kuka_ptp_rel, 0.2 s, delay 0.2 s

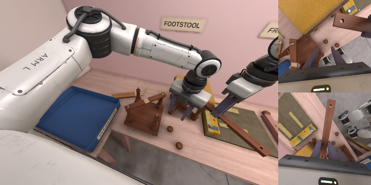R joints 123 43 -117 105 -68 81 10, 444 -206 989, 0 0 -100, -70 71 0, 27. L joints 107 -2 -109 80 111 -75 49, 434 -65 920, 0 1 -100, -45 -89 0, 57. Torso joints 341. Base. Camera 146 26 1312, 66 23 -72, 33 -94 0

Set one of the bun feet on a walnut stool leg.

R: GRIP(0.4)
L: PTP_REL {A1 -3.34, A2 -1.34, A3 -3.17, A4 -1.43, A5 -1.79, A6 3.40, A7 0.17}
